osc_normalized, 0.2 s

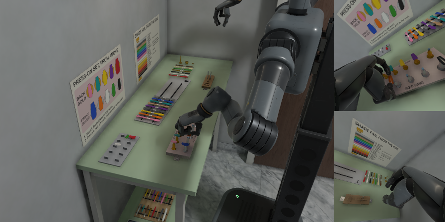R 437 -423 353, -1 0 -100, 97 -25 0, 22, tips 17 28 124, 25 66 125, 6 66 124, -13 40 66. L 343 229 68, 0 -1 -100, -93 -36 0, 10, tips 17 -27 108, 25 -64 109, 6 -44 71, -13 -40 63. Base. Camera -5 1107 790, 38 -75 -54, -89 -45 0

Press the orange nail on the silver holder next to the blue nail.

[0.000, 0.000, 0.000, 0.000, 0.000, 0.000, 0.54, 0.000, 0.000, 0.000, 0.000, 0.000, 0.000, 0.000, 0.000, 0.000, 0.000, 0.000, 0.000, 0.005, -0.003, -0.051, -0.054, -0.027, -0.014, 0.82, 0.000, 0.000, 0.000, 0.000, 0.000, 0.000, 0.000, 0.000, 0.000, 0.000, 0.000, 0.000, 0.000, 0.000, 0.000]
